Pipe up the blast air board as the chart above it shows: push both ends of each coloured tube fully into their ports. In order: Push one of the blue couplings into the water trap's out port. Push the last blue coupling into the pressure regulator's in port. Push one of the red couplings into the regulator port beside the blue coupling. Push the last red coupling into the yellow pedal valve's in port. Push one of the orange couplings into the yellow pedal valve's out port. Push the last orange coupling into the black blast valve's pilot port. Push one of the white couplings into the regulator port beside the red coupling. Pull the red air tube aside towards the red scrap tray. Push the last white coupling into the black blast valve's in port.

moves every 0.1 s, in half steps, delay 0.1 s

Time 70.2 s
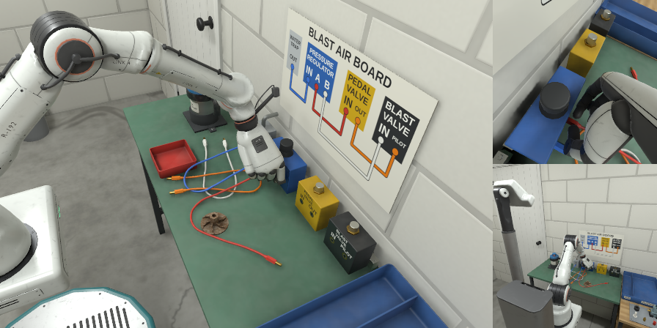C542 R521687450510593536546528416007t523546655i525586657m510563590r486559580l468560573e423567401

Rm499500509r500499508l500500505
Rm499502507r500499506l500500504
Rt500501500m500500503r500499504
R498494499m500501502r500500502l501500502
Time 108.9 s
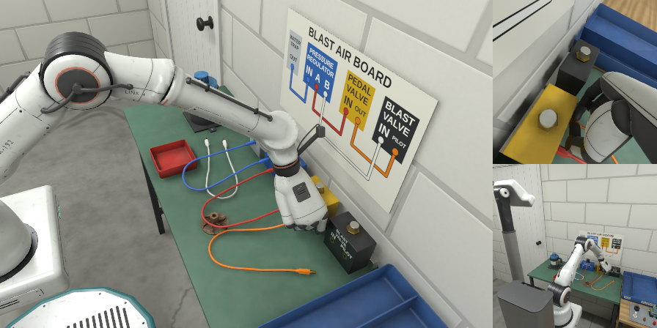C542 R543688405507594533543527414000t523553655i526578656m510565585r486562576l468561570e434569383

Rt502504498i501495498m500500501r500501500l501500501
Rt501503498i500496498m500499503r500500502l502499502
Rt500502499i500497499l501499502
Rt500501500i500499500m500500499r500500499l500500499
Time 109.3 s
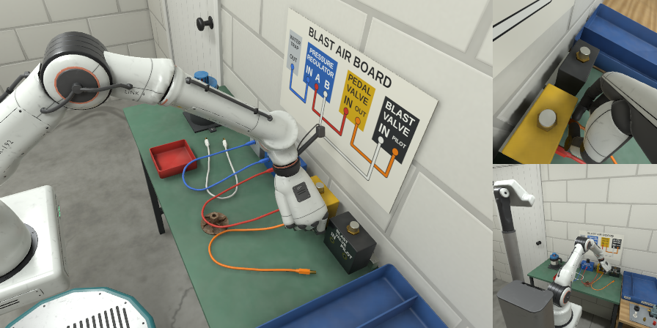C542 R543688405507594533544527414000t524552655i526578657m510565586r486562577l468561570e434568383

Rt499500500i500501500m500501497l499501498
Rt500499500
R496500499t500498500i500502500
Rt500497500i500503500
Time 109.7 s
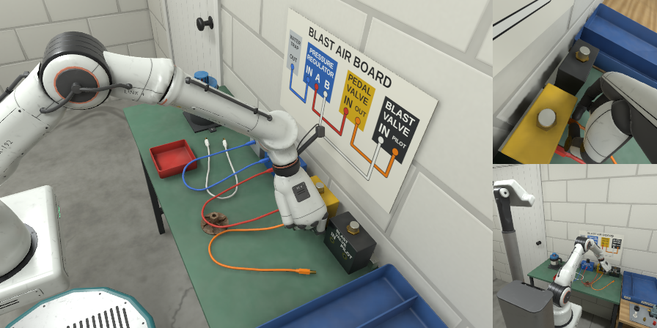C542 R543688405507594533543527414000t524551655i526579657m510566584r486562576l467561569e434568383

Rt500494500i499507500m500498506r500497503l502498504
Ri499508500m500496510r500497508l502496508
Rt500498500i499505500m499497514r500497511l503495508
Rt501500500m499501510r500499506l501498505
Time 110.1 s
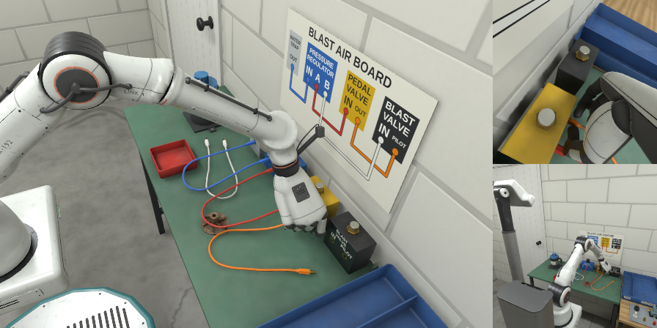C542 R543688405507594533543527414008t524545655i525587657m510562592r486559582l468558575e434568383

Rm499500509r500499508l501499507
R498494499m500499505r500499507
R496490499i500499500m500499505l501499505
R490484498496502492500
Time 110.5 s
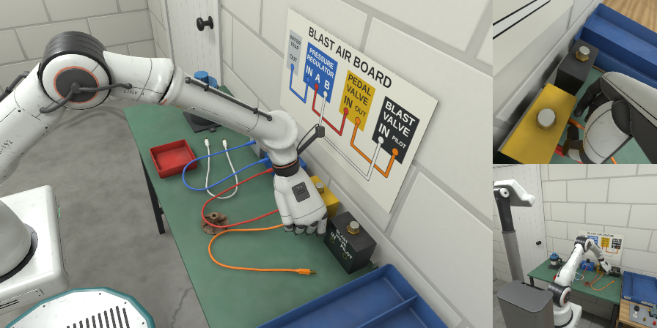C542 R543687405507594533543527414008t524546655i525589657m509561603r486557592l469556583e434568383

R486478497492502486500r500500501
R478470496490504481500
R474468495487506478500l500500501
R472468494487504478500
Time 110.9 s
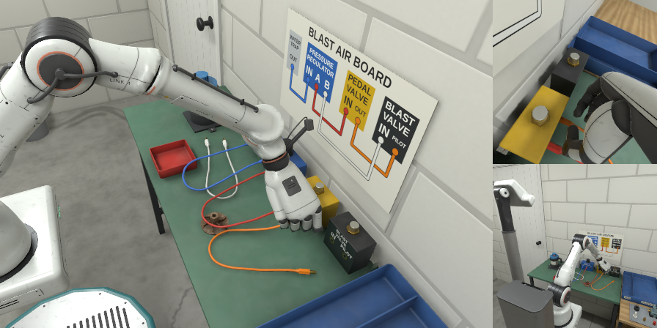C542 R540682403517595528544518412007t525546655i525588657m509561605r486557594l470555584e429563383

R476472496489504483500
R487482495495502490500
R494494498
hold
